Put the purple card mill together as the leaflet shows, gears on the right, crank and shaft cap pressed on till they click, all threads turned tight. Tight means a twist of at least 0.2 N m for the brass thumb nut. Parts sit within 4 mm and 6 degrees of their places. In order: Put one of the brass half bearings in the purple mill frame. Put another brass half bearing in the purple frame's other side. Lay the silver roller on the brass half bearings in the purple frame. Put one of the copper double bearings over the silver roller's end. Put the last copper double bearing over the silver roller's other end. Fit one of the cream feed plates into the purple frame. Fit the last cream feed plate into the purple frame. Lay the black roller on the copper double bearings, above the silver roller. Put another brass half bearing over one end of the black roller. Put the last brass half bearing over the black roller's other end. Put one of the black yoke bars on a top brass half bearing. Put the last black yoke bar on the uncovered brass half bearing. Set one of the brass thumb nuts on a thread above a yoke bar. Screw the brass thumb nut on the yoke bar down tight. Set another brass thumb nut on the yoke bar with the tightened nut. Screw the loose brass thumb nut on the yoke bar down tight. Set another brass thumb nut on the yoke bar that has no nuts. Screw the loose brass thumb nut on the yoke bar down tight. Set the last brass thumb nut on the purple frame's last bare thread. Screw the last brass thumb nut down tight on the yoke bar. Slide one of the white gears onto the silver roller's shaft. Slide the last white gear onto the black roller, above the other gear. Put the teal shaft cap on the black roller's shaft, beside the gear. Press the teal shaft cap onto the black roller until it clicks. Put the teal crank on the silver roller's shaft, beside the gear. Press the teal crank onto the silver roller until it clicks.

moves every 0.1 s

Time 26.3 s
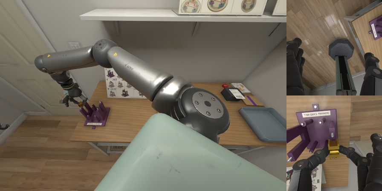C547 R392633351496600498400497503015t500483644i523580644m500515646r477580645e467544339 L361586273500600500560500580126t500576645i523426647m500426647r477426647e393503204 E446548

hold
hold
hold
R502501499
R502503499
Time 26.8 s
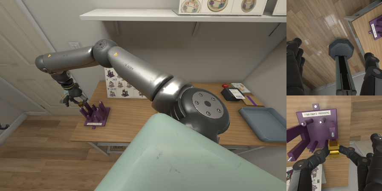C547 R392633351496600498400497503015t500483644i523580644m500515646r477580645e467544339 L361586273500600500560500580126t500576645i523426647m500426647r477426647e393503204 E446548

R502504499
R502506499
R503513499
R503521499
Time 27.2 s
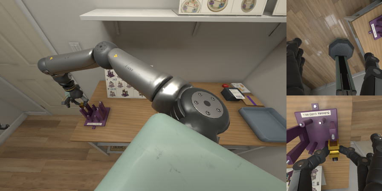C547 R393637351497600498400497503015t500483644i523580644m500515646r477580645e467546339 L361586273500600500560500580126t500576645i523426647m500426647r477426647e393503204 E446548

R502527499
R502530499
R502529499
R503527499
